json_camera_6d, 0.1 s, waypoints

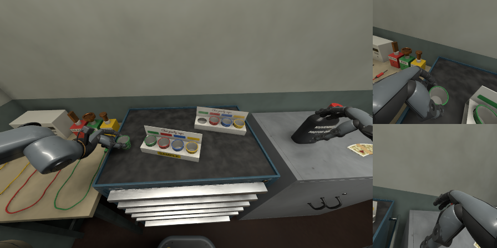R 481 4 443, -18 26 95, 45 -84 31, 88, tips 16 -6 123, 28 99 124, 6 99 125, -17 98 121. L -278 72 528, 59 28 75, 61 46 -65, 26, tips 16 -17 123, 26 -76 125, 6 -44 69, -13 -41 61. Camera 464, 0 -73 -69
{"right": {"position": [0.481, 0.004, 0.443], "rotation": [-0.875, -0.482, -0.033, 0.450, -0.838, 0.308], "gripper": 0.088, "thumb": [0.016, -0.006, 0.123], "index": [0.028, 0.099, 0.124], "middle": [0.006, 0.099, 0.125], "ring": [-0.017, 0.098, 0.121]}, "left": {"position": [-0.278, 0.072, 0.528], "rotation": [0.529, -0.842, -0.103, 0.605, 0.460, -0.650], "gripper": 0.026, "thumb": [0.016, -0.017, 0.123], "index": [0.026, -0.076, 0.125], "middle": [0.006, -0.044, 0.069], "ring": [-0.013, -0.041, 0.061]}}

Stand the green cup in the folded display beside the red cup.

{"right": {"position": [0.481, 0.004, 0.443], "rotation": [-0.875, -0.482, -0.035, 0.450, -0.838, 0.308], "gripper": 0.088, "thumb": [0.017, -0.005, 0.123], "index": [0.029, 0.099, 0.124], "middle": [0.006, 0.099, 0.125], "ring": [-0.018, 0.099, 0.121]}, "left": {"position": [-0.278, 0.058, 0.514], "rotation": [0.524, -0.845, -0.104, 0.606, 0.456, -0.652], "gripper": 0.011, "thumb": [0.017, -0.022, 0.123], "index": [0.025, -0.072, 0.124], "middle": [0.006, -0.044, 0.067], "ring": [-0.013, -0.042, 0.060]}}
